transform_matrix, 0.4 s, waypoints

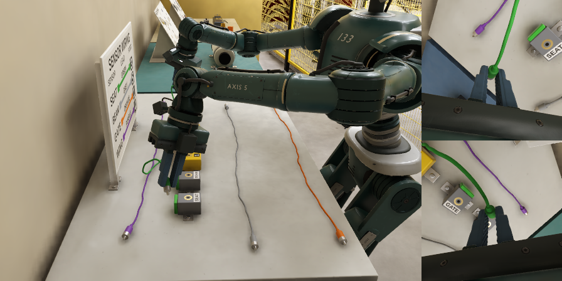R 566 -236 133, 23 -20 -95, 85 -43 30, 13. L 564 359 131, 27 22 -94, -86 -39 -34, 14. Base. Camera 503 1040 568, -4 -89 -45, -100 4 0
right matrix: 0.467 0.853 0.235 0.566 0.882 -0.429 -0.196 -0.236 -0.066 0.298 -0.952 0.133; gripper: 0.013
left matrix: 0.440 -0.857 0.269 0.564 -0.894 -0.391 0.218 0.359 -0.081 -0.337 -0.938 0.131; gripper: 0.014
base: 0.000 0.000 0.000

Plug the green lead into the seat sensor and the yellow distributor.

right matrix: 0.630 0.662 0.406 0.546 0.713 -0.701 0.036 -0.131 0.308 0.266 -0.913 0.141; gripper: 0.000
left matrix: 0.637 -0.632 0.440 0.545 -0.707 -0.707 0.009 0.329 0.306 -0.317 -0.898 0.139; gripper: 0.000
